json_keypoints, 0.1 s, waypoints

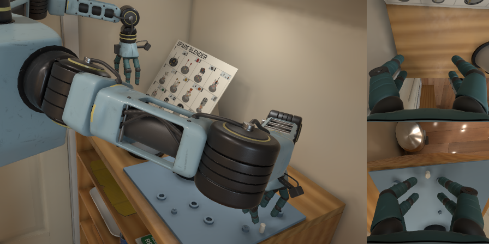R 415 -450 62, -1 0 -100, -93 36 1, 39, tips 19 -28 131, 19 28 131, -19 28 131, -19 -28 131. L 584 233 161, 0 0 -100, -31 -95 0, 91, tips 18 53 131, 19 -54 131, -19 -53 131, -19 53 131. Base. Camera -208 -672 577, 71 55 -44, 65 -75 10
{"right": {"points": [416.2, -450.2, 181.6, 443.2, -460.7, 61.4, 387.7, -439.4, 61.8], "thumb": [18.8, -27.7, 130.6], "index": [18.6, 27.9, 131.1], "middle": [-18.6, 28.0, 131.0], "ring": [-18.6, -27.5, 130.9]}, "left": {"points": [584.5, 233.0, 280.5, 566.9, 180.0, 160.7, 601.2, 285.3, 160.3], "thumb": [18.3, 53.3, 131.1], "index": [18.6, -53.6, 131.5], "middle": [-18.6, -53.0, 131.2], "ring": [-18.6, 53.2, 131.2]}, "base": [0.0, 0.0, 0.000]}

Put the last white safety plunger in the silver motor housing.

{"right": {"points": [415.4, -451.7, 160.8, 438.7, -460.4, 40.7, 391.7, -442.7, 40.8], "thumb": [18.8, -23.7, 130.6], "index": [18.6, 22.9, 131.1], "middle": [-18.6, 23.0, 131.0], "ring": [-18.6, -22.5, 130.9]}, "left": {"points": [584.2, 233.0, 280.4, 566.3, 180.8, 160.3, 602.0, 285.8, 160.5], "index": [18.6, -53.6, 131.4], "middle": [-18.6, -52.7, 131.6], "ring": [-18.6, 52.9, 131.5]}, "base": [-0.1, -0.3, 0.001]}
